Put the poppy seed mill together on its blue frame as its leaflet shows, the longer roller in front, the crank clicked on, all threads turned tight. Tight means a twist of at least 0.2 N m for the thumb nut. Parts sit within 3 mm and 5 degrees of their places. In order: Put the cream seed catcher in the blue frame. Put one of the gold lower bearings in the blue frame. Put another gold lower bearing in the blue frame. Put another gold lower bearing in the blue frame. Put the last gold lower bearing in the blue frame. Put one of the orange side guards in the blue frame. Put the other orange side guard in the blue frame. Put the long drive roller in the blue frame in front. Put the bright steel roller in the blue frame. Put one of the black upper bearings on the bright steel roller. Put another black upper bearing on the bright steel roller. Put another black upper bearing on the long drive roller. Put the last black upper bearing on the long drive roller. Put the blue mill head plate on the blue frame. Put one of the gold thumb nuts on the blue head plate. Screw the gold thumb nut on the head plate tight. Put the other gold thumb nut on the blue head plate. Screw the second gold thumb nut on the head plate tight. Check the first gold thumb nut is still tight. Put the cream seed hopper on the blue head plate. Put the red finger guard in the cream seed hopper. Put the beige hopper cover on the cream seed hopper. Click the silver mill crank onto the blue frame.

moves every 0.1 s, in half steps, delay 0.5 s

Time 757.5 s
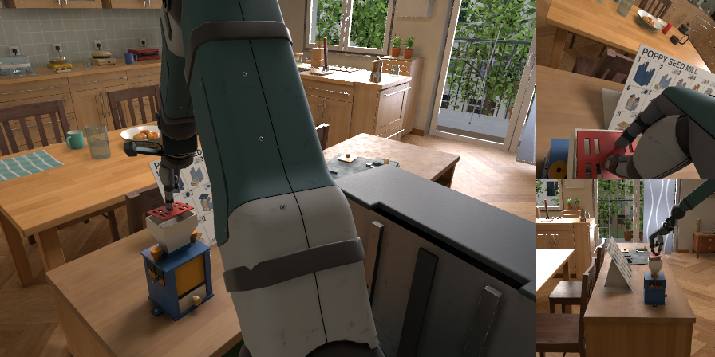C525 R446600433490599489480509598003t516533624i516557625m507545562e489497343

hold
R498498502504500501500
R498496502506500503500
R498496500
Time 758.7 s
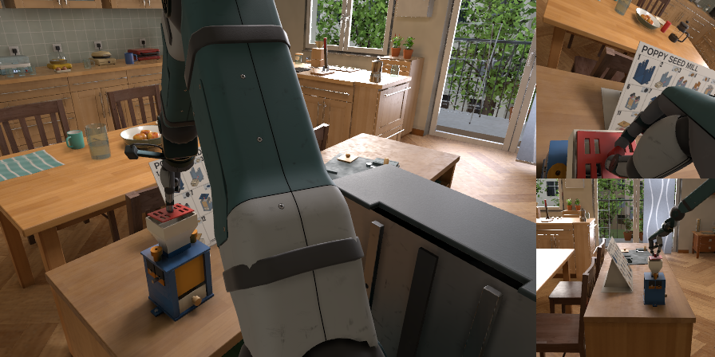C525 R446602434489599489481509598003t516533624i516557625m507545562e488498345

R500506500
hold
R502500502
R503500504
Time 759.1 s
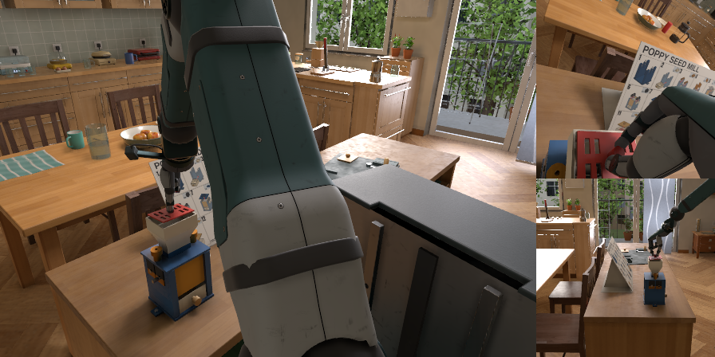C525 R446603434490599488481509598003t516533624i516557625m507545562e488499345

hold
R497500506
R495502505
R498504502504500501500
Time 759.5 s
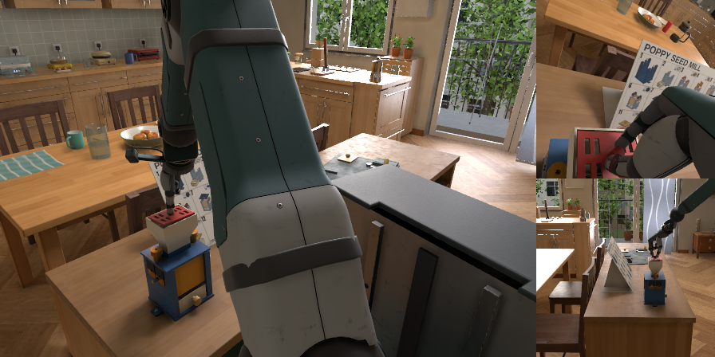C525 R446604435490599488481509598003t516533624i516557625m507545562e488499346

R500506498510500503500
R501508494513500506500
R501506494513500506500
R501504496
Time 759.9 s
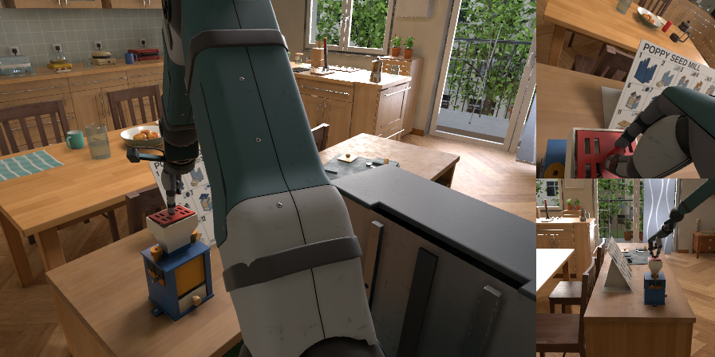C525 R446604435490599488481509598003t516533624i516557625m507545562e488500347

R501502496
R500502498
hold
hold
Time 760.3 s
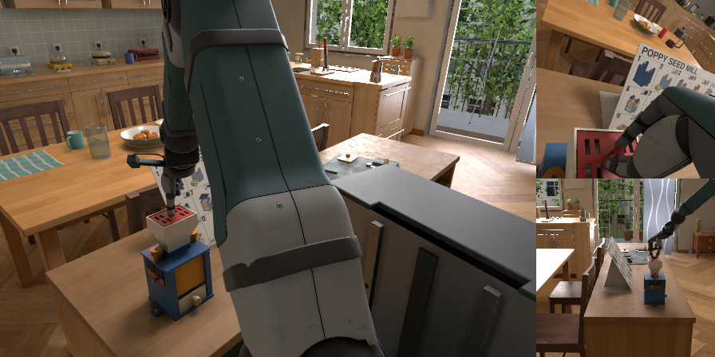C525 R446605435487599494480503598003t516533624i516557625m507545562e488499346

hold
R500512500
R500524500498500500500
R500526500
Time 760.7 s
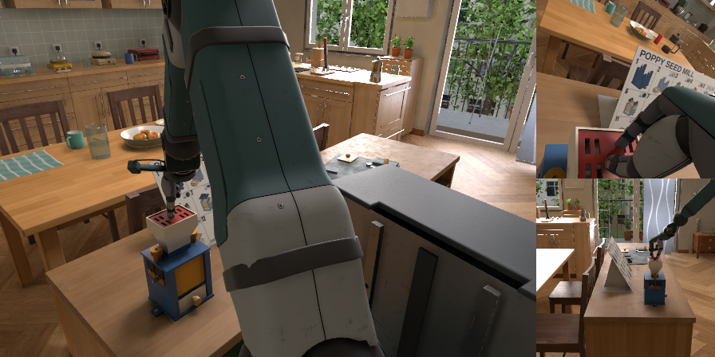C525 R446606435486599497480500598003t516533624i516557625m507545562e488499345

R500520500
hold
R500504500
R500500500
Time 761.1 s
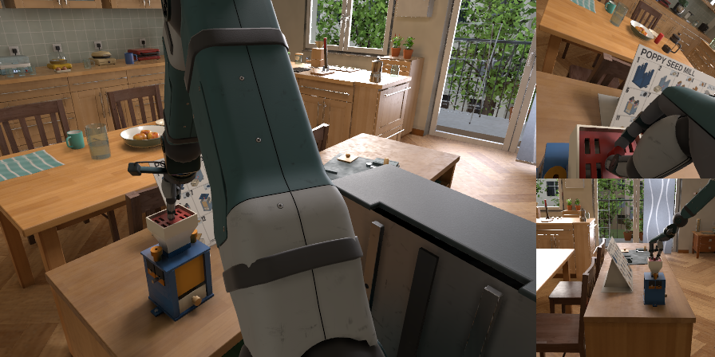C525 R446608435486599497480500598003t516533624i516557625m507545562e488499346

hold
Rt500507498i501494498
Rt500502499i500498499
Rt500499500i500501500
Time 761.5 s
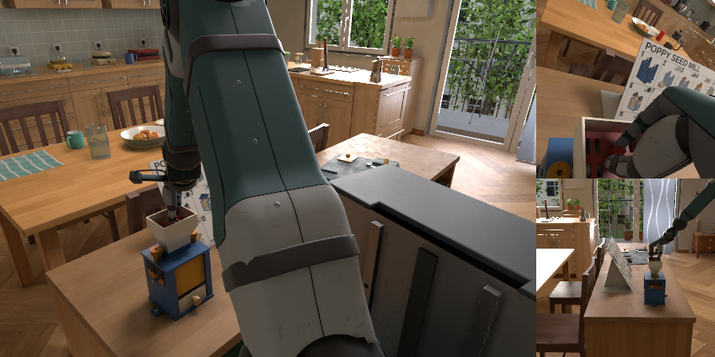C525 R446611435486599497480501598003t516533624i516557625m507545562e487501348

Rt500497500i500503500
Rt500496500i499504500
hold
Rt500499500i499504500m500500502
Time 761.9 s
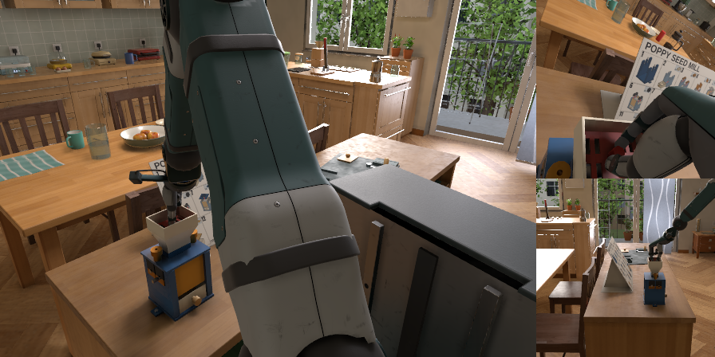C525 R446612435486599497480501598004t515533624i516557625m507545562e487501348

Ri500503500m500498507
R500498500m500499505
R500482500i500501500m500499507
R500464500m500500505
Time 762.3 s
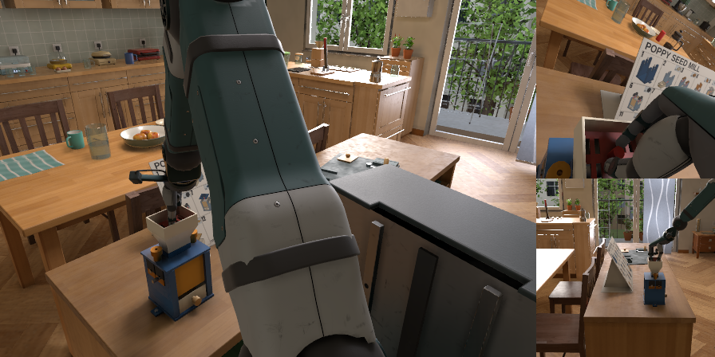C525 R446612435486599497480501598009t515529624i515561625m507545562e487501348

R500448498m500500505
R500438500
R500446500
R500460500
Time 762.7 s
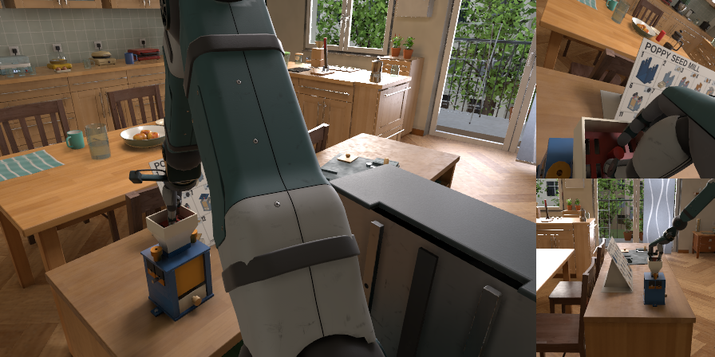C525 R446611435486599497480501598010t515529624i515564625m507544568e487501348

R500478500
R500492500
hold
hold
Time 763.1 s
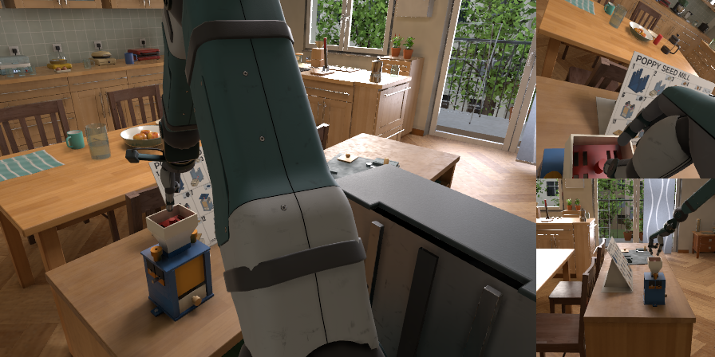C525 R446599435486599497480500598010t515529624i515565625m507543573e489497343

R502504531501498496500t500493500i500507500
R504510565501494492500
R503516597503492490500
R505518620506490489500
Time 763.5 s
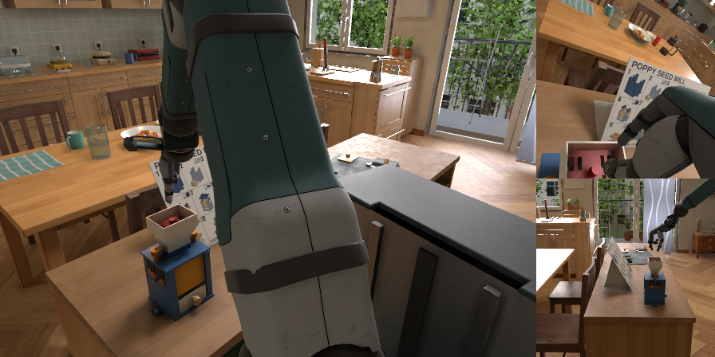C525 R446595435486599497480501598010t515529624i515565625m507544574e490495341

R508518624506488487500
R509518618506488487500
R506514594505492491500
R504510565505494495500
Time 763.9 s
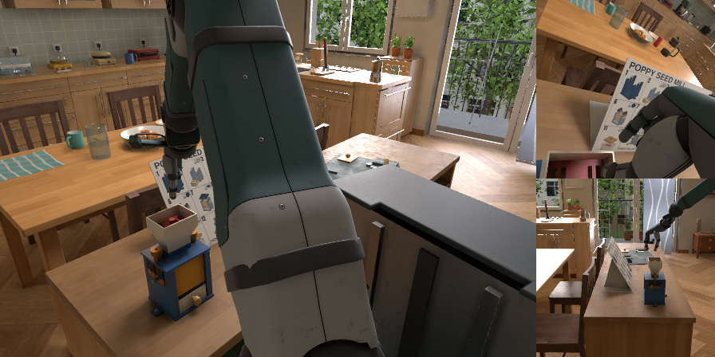C525 R447597444491599497478501597019t515523624i515571625m507544574e489498346

R504504535
hold
R502498500502500500500
hold
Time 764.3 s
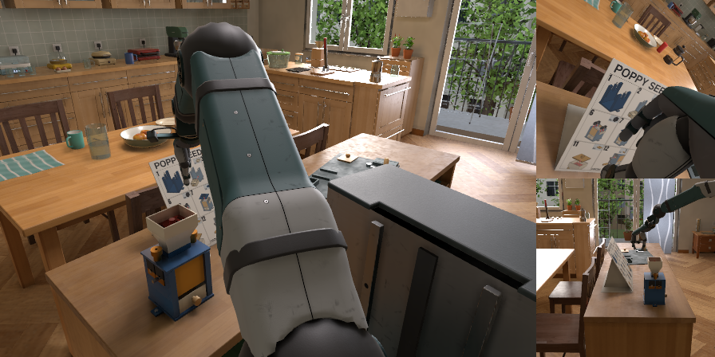C525 R448601470500600499470501595021t515522624i515572625m507544574e486517363

B500500501
B500500510
B500500527
R496500499 B500500544
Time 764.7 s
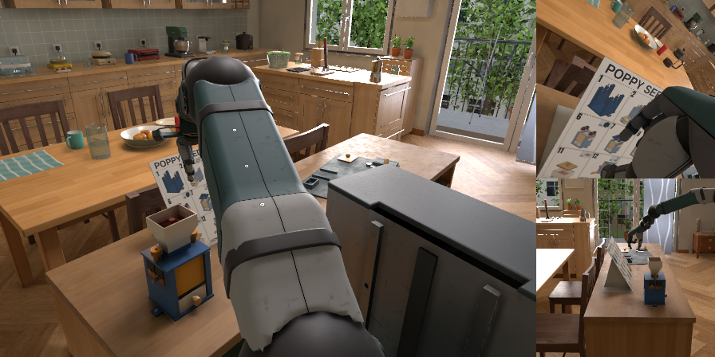C525 R449602476502600500468500595021t515522624i515572625m507544574e486527368

B500500556
B500500561
R500498498 B500500559
B500500550
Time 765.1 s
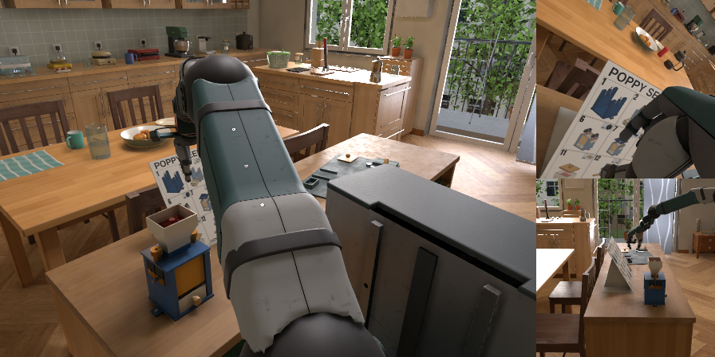C525 R445601475502600501466500594021t515522624i515572625m507544574e485526368

R500500500 B500500535
R502502502 B500500517
R504500503 B498500503
B495500499
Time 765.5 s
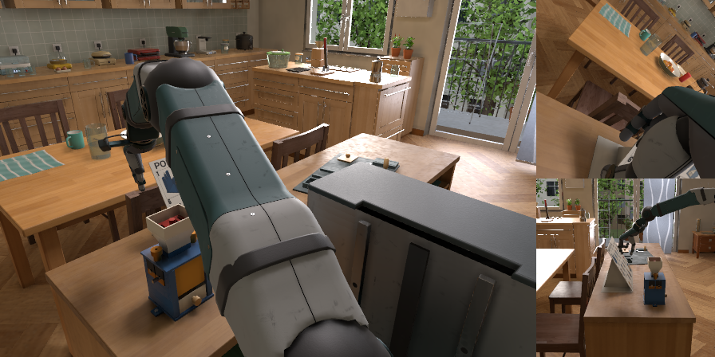C525 R417601459502600501450500587021t515522624i515572625m507544574e475527361

B491500499
B487500499
B482500499
B478500500
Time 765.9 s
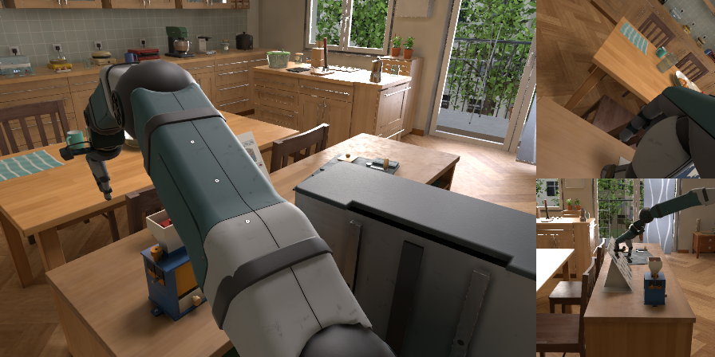C525 R404602450502600501443500582021t515522624i515572625m507544574e469527356

B474500500
B471500500
B467500499
B463500499
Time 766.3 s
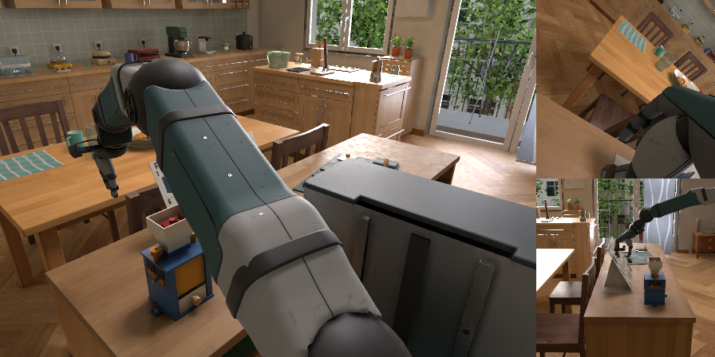C525 R407601453502600501443500582021t515522624i515572625m507544574e472527359

B459500500
B456500500
B452500500
B449500500
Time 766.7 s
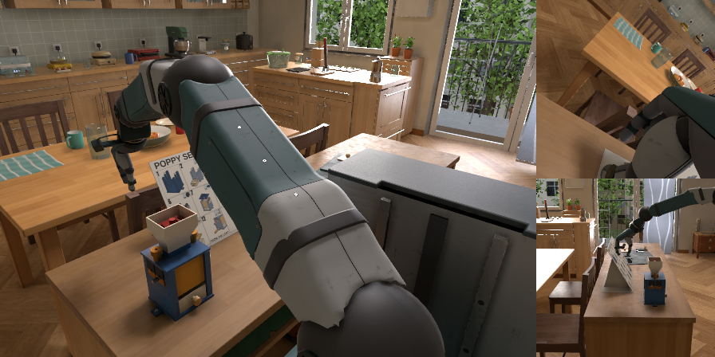C525 R415601462502600501443500582021t515522624i515572625m507544574e479527367

B446500500
B444500499
B441500499
B438500499
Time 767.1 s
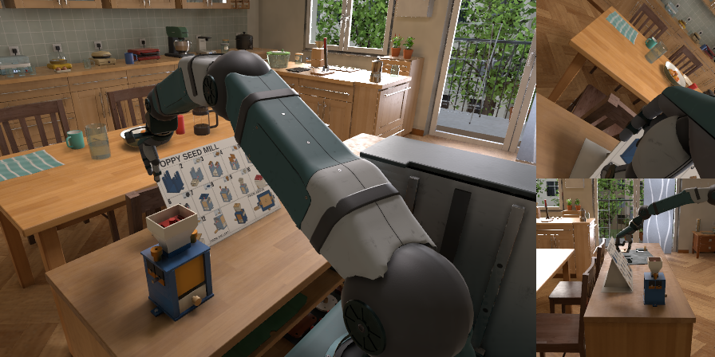C525 R427601476502600501443500582021t515522624i515572625m507544574e491527380

B436500500
B434500500
B432500499
B430500499
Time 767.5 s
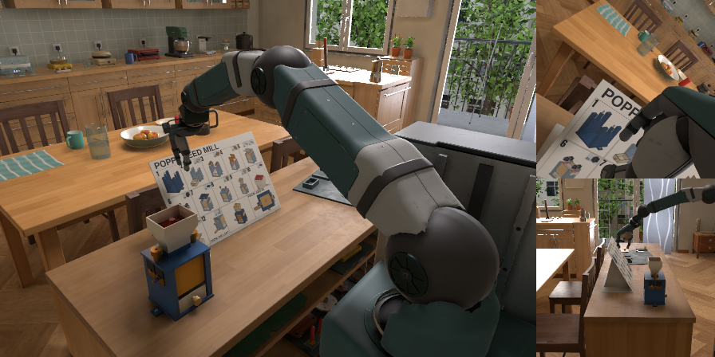C525 R444601495502600501443500582021t515522624i515572625m507544574e506527398

B429500499
B428500499
B427500500
B426500500
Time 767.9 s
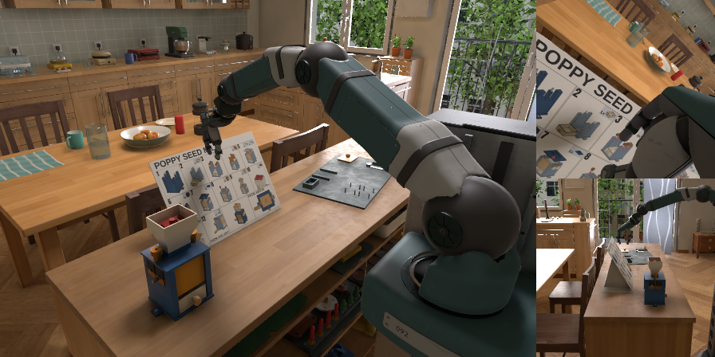C525 R463601516502600501443500582021t515522624i515572625m507544574e525527419

B425500499
B425500499
B425500499
B426500500
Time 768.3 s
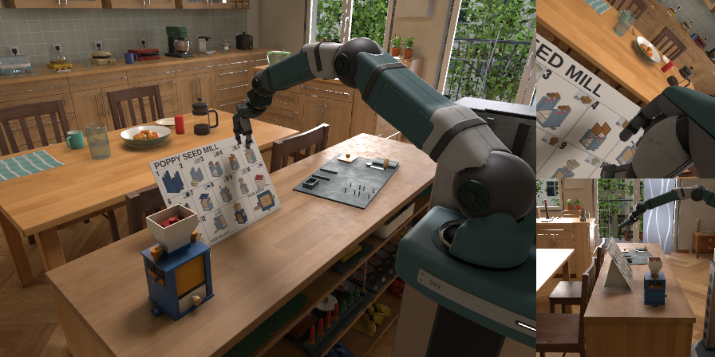C525 R484601540502600501444500583021t515522624i515572625m507544574e546527443

B426500500
B427500499
B427500499
B428500499
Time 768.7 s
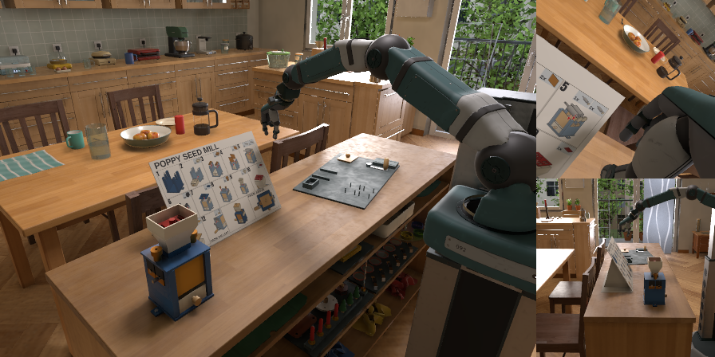C525 R507601565502600501444500583021t515522624i515572625m507544574e568527467

B430500500
B432500500
B433500499
B435500499
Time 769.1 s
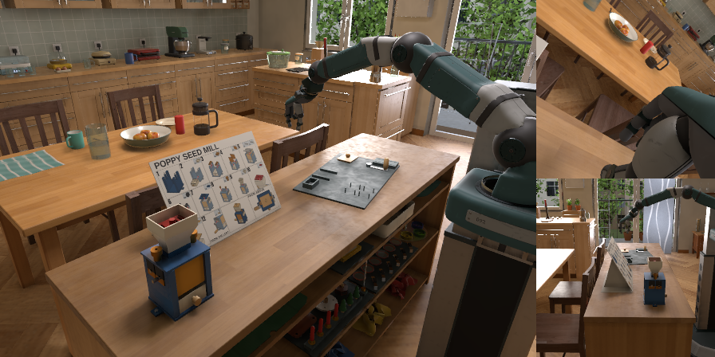C525 R529601590502600501444500583021t515522624i515572625m507544574e590527492

B437500499
B440500500
B443500500
B445500500
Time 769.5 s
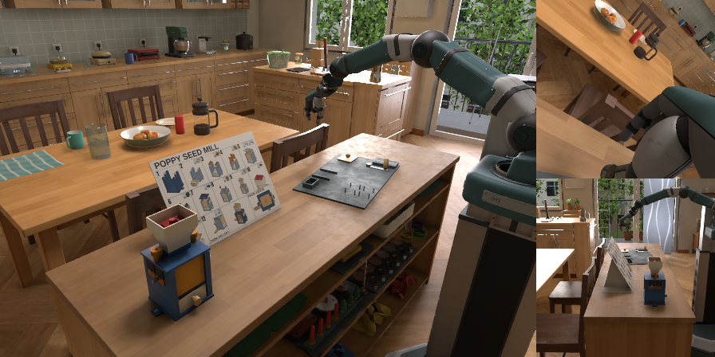C525 R549601612502600501444500583021t515522624i515572625m507544574e611527515

B448500499
B451500499
B455500500
B458500500
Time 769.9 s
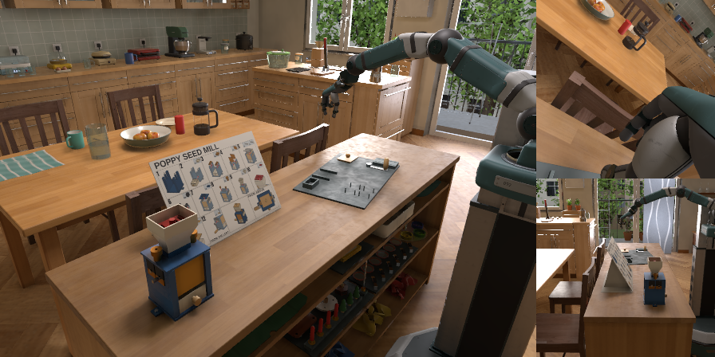C525 R568601633502600501444500583021t515522624i515572625m507544574e630527536

B462500500
B465500500
B469500500
B473500499
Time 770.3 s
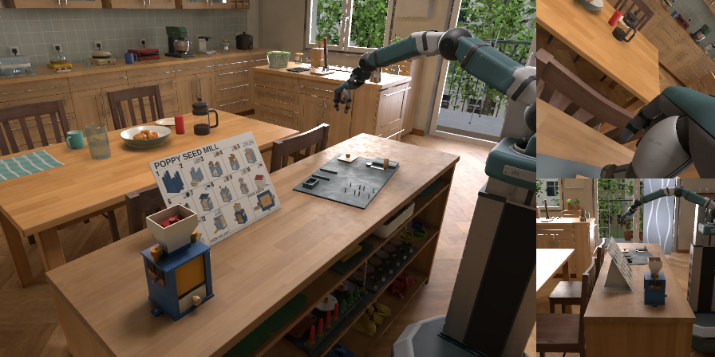C525 R583601650502600501444500583021t515522624i515572625m507544574e645527553

B477500499
B481500500
B485500500
B489500500
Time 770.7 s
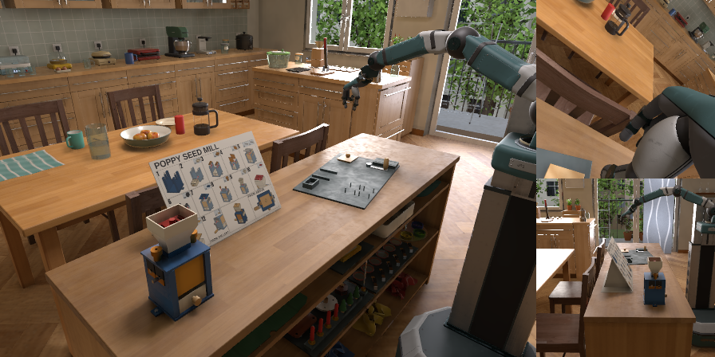C525 R594601662502600501444500583021t515522624i515572625m507544574e657527566

B493500500
hold
hold
hold
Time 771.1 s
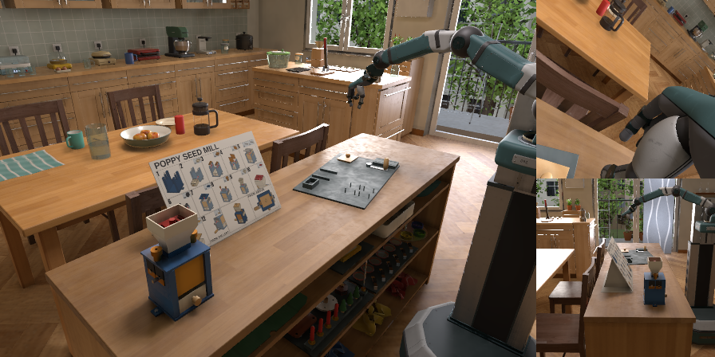C525 R601601670502600501444500583021t515522624i515572625m507544574e664527574

R500522500
R500548500
R498574500
R498592498
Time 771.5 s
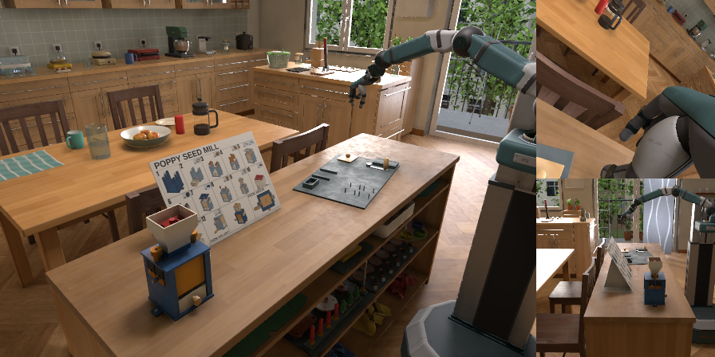C525 R603601671502600501444500583021t515522624i515572625m507544574e666527576

R498606498
R498610500
R498604500
R498588498
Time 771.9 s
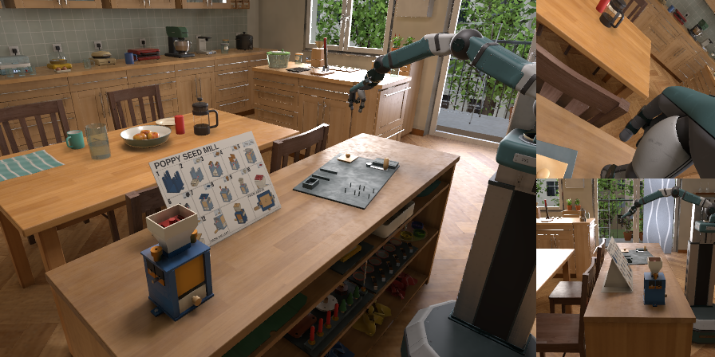C525 R603608671502600501444500583021t515522624i515572625m507544574e666529577

R498566498
R498546500
R500526500
hold
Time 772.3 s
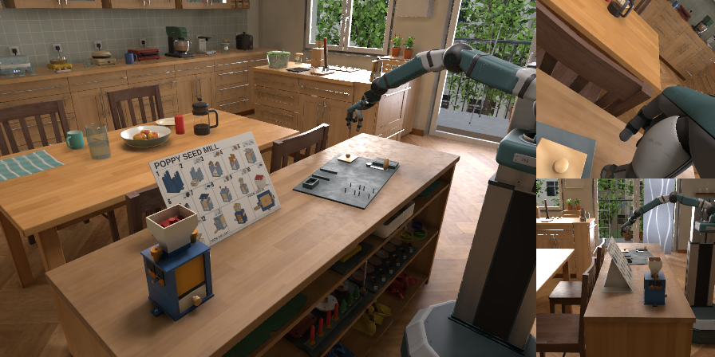C525 R602632671502600501444501583021t515522624i515572625m507544574e663540581

hold
hold
R487520488500500502500
R479544479498498502500
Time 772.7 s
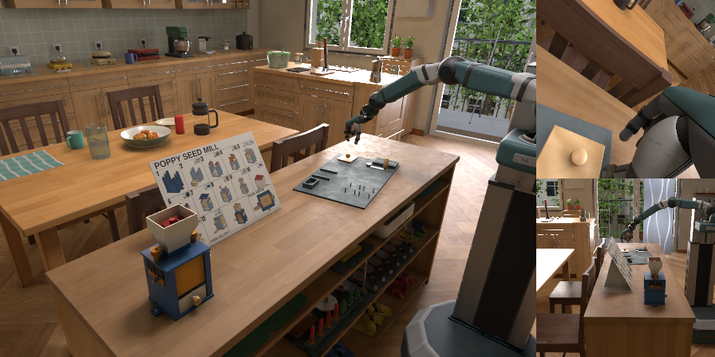C525 R602645671502600501444500583021t515522624i515572625m507544574e662550583

R480556481
R485554488
R493544493
R496532497
R498516500
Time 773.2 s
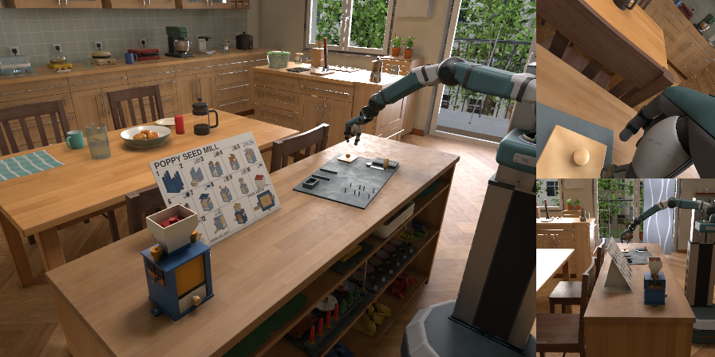C525 R601647670501600501444500583021t515522624i515572625m507544574e661552582

R500506500
hold
hold
Rt500505500i500495500
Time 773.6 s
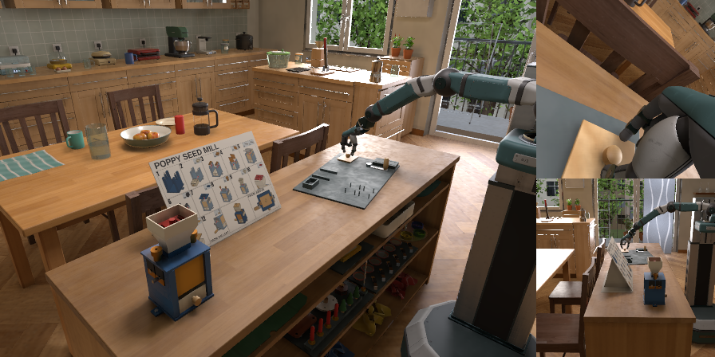C525 R598658667501600500443501582021t515522624i515572625m507544574e659561582

hold
Ri500495500
Rt500504500i500495500
Ri500495500
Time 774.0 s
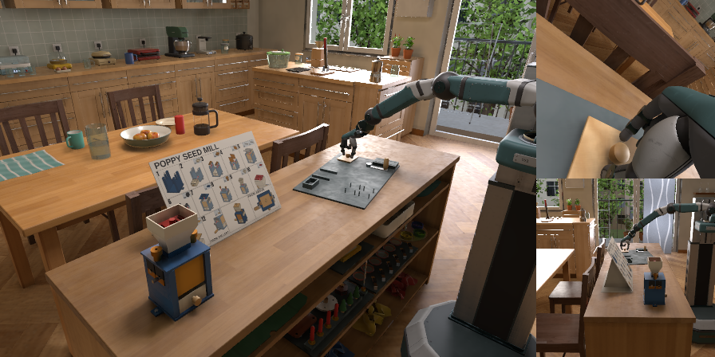C525 R597660667501600500443501582021t515522624i515572625m507544574e659564582

Rt500503500i500495500
Rt500504500i500495500
Rt500501500i500498499
Rt500504499i501494498m500500499
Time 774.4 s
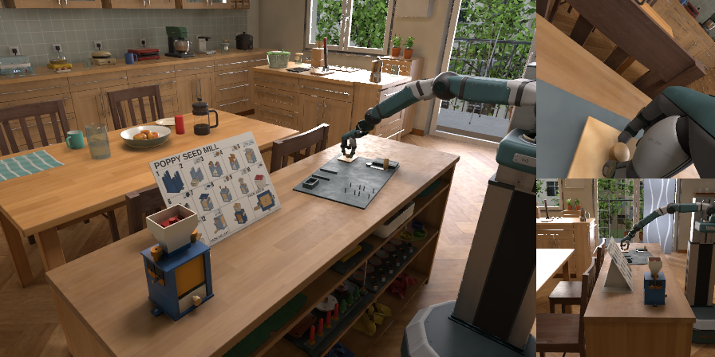C525 R597660667501600500443500582013t515527624i515566625m507544574e659563582

Rt500507498i501492497m500500497
R500496500
R500472500t500508498i501492498m500500497
R500444500t501509498m500500497
R500414500i501492498m500500497
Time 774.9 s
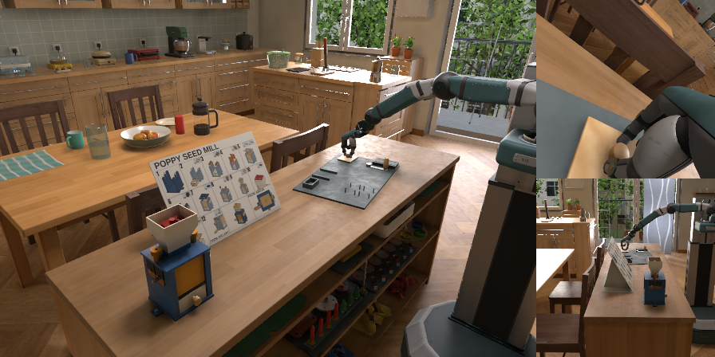C525 R597660667501600500443500582009t515529625i515563626m507544574e659563582

R500394498500500500500m500500497
R500378498m500500497
R500370500m500500497
R502366500
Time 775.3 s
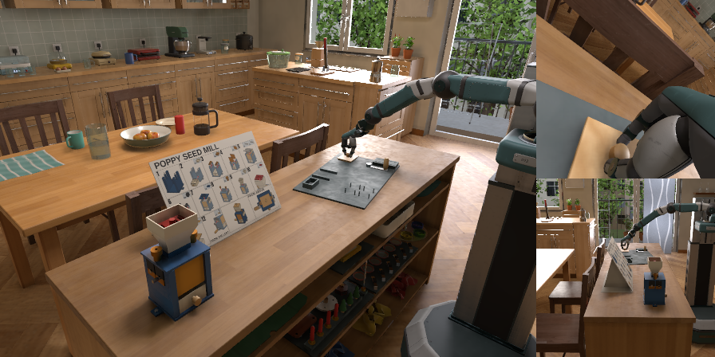C525 R597658667501600500443500582008t515529624i515561625m507544571e659561582

R504368499m500500497
R511370489
R523374479
R544390459500502500500
